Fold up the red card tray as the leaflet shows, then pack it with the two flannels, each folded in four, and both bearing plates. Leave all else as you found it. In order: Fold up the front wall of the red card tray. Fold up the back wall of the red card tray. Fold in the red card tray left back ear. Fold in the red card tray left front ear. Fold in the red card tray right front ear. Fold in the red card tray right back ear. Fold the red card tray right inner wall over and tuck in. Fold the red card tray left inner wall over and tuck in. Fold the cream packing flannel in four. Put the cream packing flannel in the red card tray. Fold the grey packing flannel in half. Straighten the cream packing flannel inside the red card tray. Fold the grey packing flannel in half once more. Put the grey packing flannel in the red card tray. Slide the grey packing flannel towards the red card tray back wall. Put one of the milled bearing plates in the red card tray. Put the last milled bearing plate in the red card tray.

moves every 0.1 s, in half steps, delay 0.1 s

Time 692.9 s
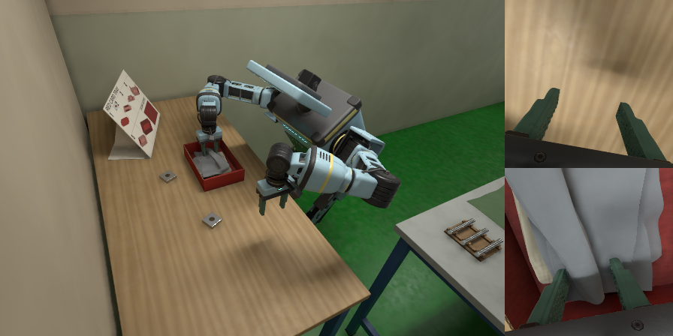C539 R464713541500600500410500456048e467662617 L529680423500600500410500456067e604641412

R497502498
R497502498500500500505
R497500498
R495500497500500500504
R495502497
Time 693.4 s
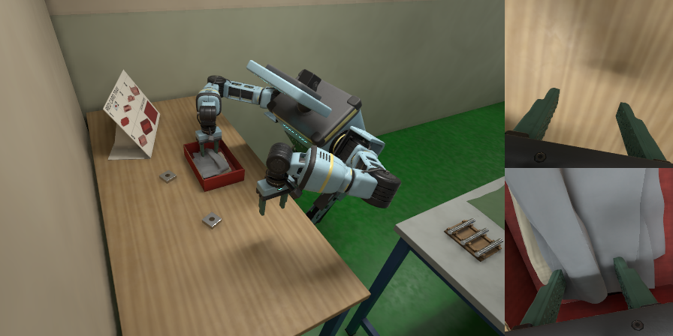C539 R464713540500600500410500456057e467662616 L529680423500600500410500456067e604641412

R495502497500500500505
R495502497
R496502499500500500504
R496502499
R495500497500500500505
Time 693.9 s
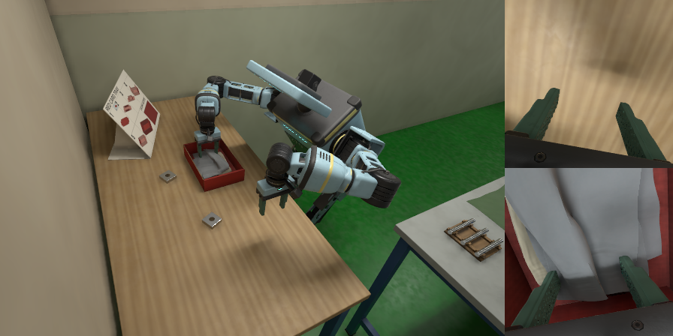C539 R462713539500600500410500456070e467662615 L529680423500600500410500456067e604641412

R495500497
R497502498500500500504
R497502498
R495502497500500500505
R495502497
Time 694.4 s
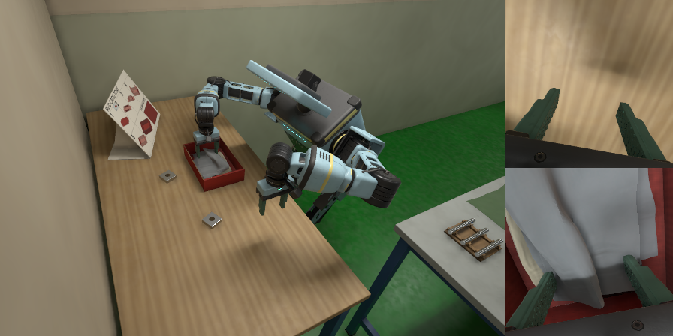C539 R461713539500600500410500456083e467662615 L529680423500600500410500456067e604641412

R497502498
hold
hold
R500502500
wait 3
R500492500 L493500503502498501500
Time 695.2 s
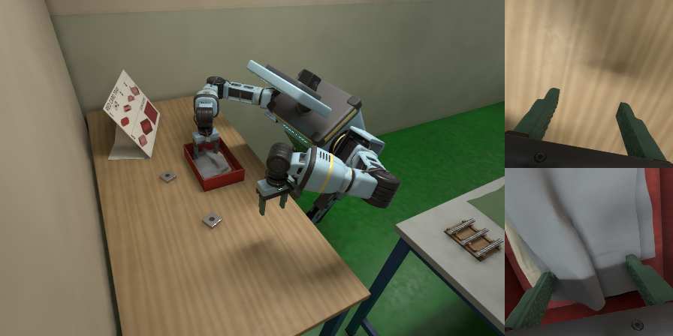C539 R461714538500600500410500456083e467662614 L529680423500600500410500456067e604641412

R500484500 L486502503
R498478499499502502500 L481504504503496502500
R499474502 L478504505505494503503
R500468500 L476502508505494503500
R498464499 L473504509505494503500
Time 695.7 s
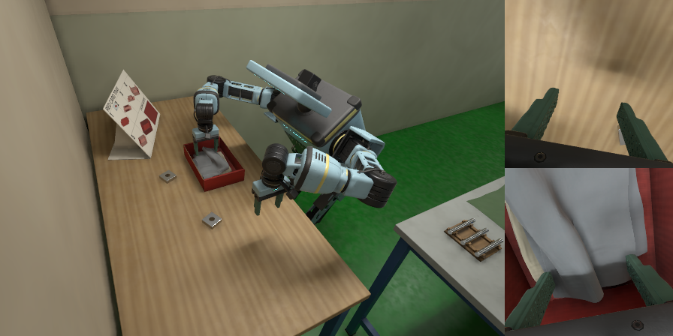C539 R461709539500600500410499457084e467661615 L525681424498600503412500453070e602642412

R495460497500498500500 L468506508505492503500
R493458493500496500500 L465508510507492504503
R487454487500494500500 L462508511507492504500
R480456482500494500500 L462510511507490504500
R477468477500492500500e499482473 L459510511505490503500
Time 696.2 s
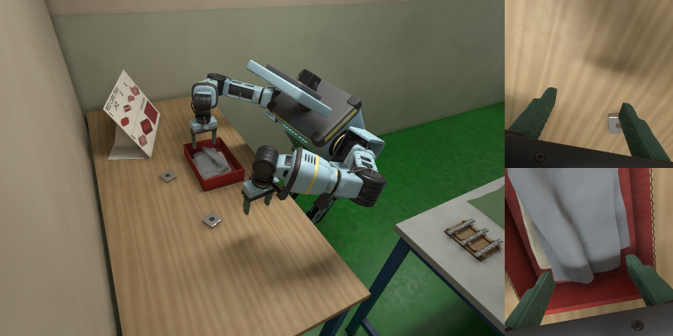C539 R458696536500600499412500453084e466656610 L514683427494599510416500445073e594643414

R473478472500490500500e498484470 L456510512504490505503
R467486466500488500500e497486460 L455512514504490505500
R464490460500486500500 L455514514503490502500
R459492454500484500500 L455516514502488501500
R455494452499484502500 L455516514500488500504
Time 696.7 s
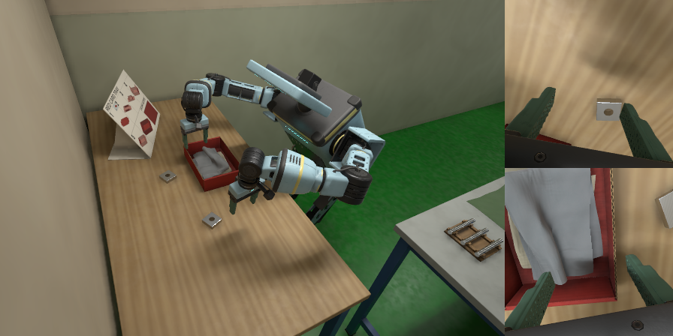C539 R449692527501600499417500444084e466653602 L503686430491599512421500438076e586643416

R455496452499484502500 L453516513500488500500
R455498452500484500500 L452516514500488500500
R457502453502486501500 L453518517500488500500
R459504454501486503500 L453520517499488502503
R458510455499486502500 L457522515499488502500
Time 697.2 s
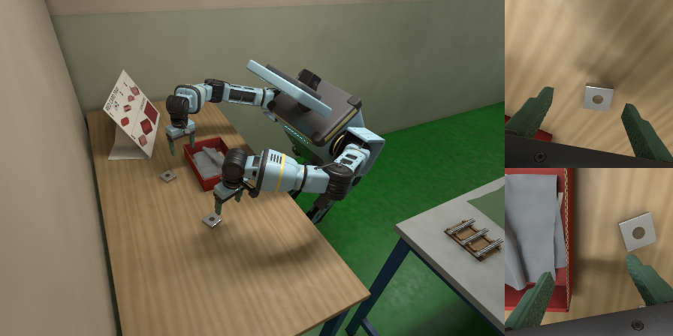C539 R437691514501600500426501432084e467652584 L490691435490599511429500429083e574645422

R459514456499486502500 L462522514500490500500
R464518460499488502500 L466522511500492500500
R468520465499490502500 L470522509499492502500
R474520474499492502500 L477524506e481502514
R481520478 L482524505500498500500e485506512
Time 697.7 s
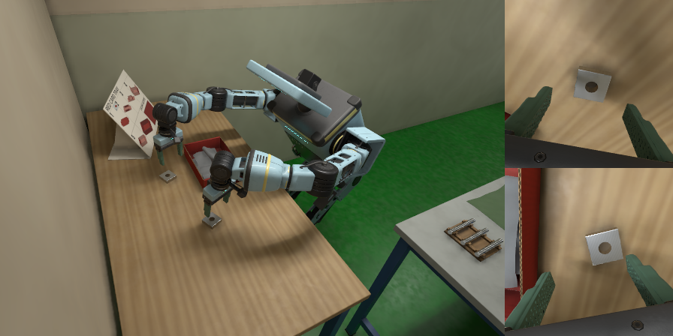C539 R427696503501600499435500424084e472655564 L480698438488599510436500423083e564648428

R485524483499498502500 L485522505500498500500
R485530486502498501500 L489526502500498500500
R488528490502498501500 L490524501
R494528491 L492524502500498500500
R494524494 L494520501
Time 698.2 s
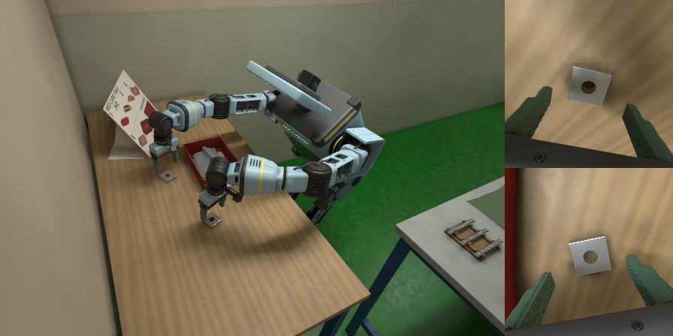C539 R423703500500600500437500423084e475658556 L477704439488599510437500422083e561651430

R495520497 L497516501
R498512499
L500502500
hold
hold
R499504502 L500504500
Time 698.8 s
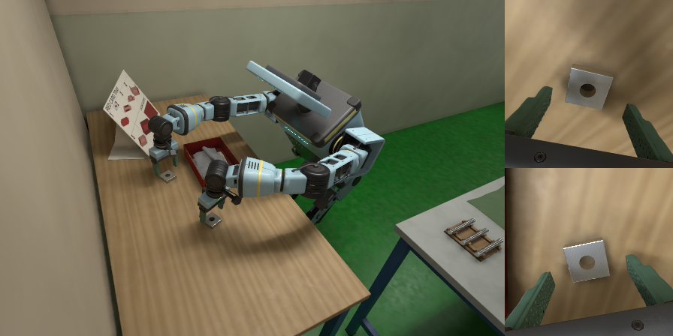C539 R423707499500600500437500423084e476660554 L477707439488599510437500422083e561653430

R499508502 L502508501
R499516502e498502511 L502516501
R502520501500502500497 L503520502502500501497
R501524503 L503524502
R502528501498500499497 L502526501
